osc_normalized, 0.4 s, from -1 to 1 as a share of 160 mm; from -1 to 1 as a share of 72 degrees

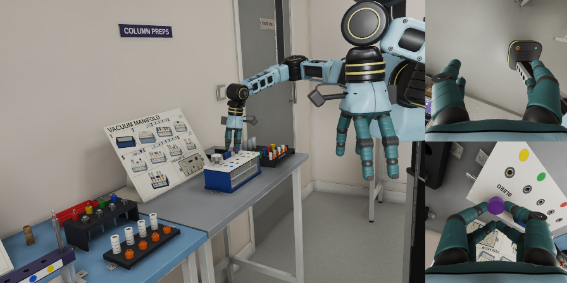R 525 -296 114, 18 1 -98, -9 100 0, 20, tips 18 -18 130, 19 18 131, -19 5 126, -19 -5 126. L 291 418 265, 0 0 -100, 0 -100 0, 112, tips 19 66 131, 19 -66 131, -19 -66 131, -19 66 131. Base. Camera 510 972 451, 7 -97 -23, -99 -5 -9

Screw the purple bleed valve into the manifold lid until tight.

[0.005, 0.000, -0.006, 0.000, 0.000, 0.000, 0.65, -0.009, -0.145, 0.062, 0.000, 0.226, 0.119, 0.000, 0.120, 0.070, 0.000, -0.126, 0.070, 0.000, 0.000, 0.000, 0.000, 0.000, 0.000, -1.00, 0.000, 0.000, 0.000, 0.000, 0.000, 0.000, 0.000, 0.000, 0.000, 0.000, 0.000, 0.000, 0.000, 0.000, 0.000]
